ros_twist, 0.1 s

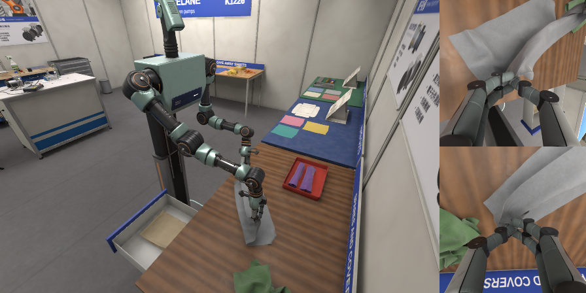R 626 -141 938, 12 5 -99, -9 99 4, 0, tips 0 -6 145, 12 7 146, -12 5 147. L 418 119 938, 22 -49 -84, 0 -86 51, 0, tips 0 6 144, 12 -6 146, -12 -5 145. Base. Camera 821 -724 1716, -47 69 -55, 83 56 -2

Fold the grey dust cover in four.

right_twist: {linear: {x: 0.007, y: 0.003, z: -0.002}, angular: {x: 0.00, y: 0.00, z: 0.00}}
right_gripper: {position: 0.000}
right_thumb: {thumb_x: 0.000, thumb_y: 0.000, thumb_z: 0.000}
right_index: {index_x: 0.000, index_y: 0.000, index_z: 0.000}
right_middle: {middle_x: 0.000, middle_y: 0.000, middle_z: 0.000}
left_twist: {linear: {x: 0.014, y: 0.009, z: -0.013}, angular: {x: 0.00, y: -0.08, z: 0.04}}
left_gripper: {position: 0.000}
left_thumb: {thumb_x: 0.000, thumb_y: 0.000, thumb_z: 0.000}
left_index: {index_x: 0.000, index_y: 0.000, index_z: 0.000}
left_middle: {middle_x: 0.000, middle_y: 0.000, middle_z: 0.000}
cmd_vel: {linear: {x: 0.000, y: 0.000}, angular: {z: 0.00}}
